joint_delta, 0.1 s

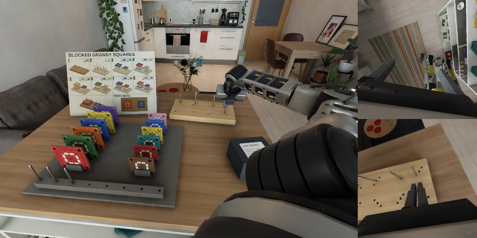R joints 125 106 -125 82 -124 63 -131, 319 -740 78, 26 -51 -82, -89 -45 0, 5. L joints 114 83 -83 127 -68 112 -132, 290 330 241, 0 0 -100, 0 -100 0, 110. Torso joints 406. Base. Head -53 34. Camera 93 -71 447, 49 -66 -56, -80 -60 0

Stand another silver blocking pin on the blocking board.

R497499493498501491505495 B500500500 E501500
